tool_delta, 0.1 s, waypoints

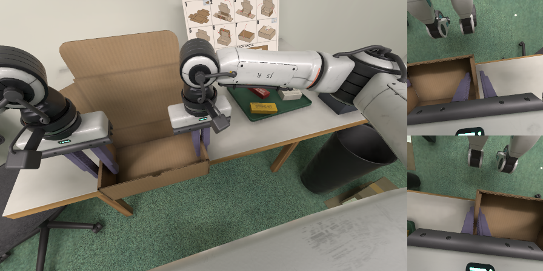R -7 408 267, 0 100 0, -96 0 -29, 8. L -242 385 194, 0 100 0, -96 0 -29, 30. Base. Head -16 52. Camera 1237, 0 79 62, 100 0 0

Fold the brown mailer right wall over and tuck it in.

R500500502499500500496 L512490442509506487470 B500500500 E498499
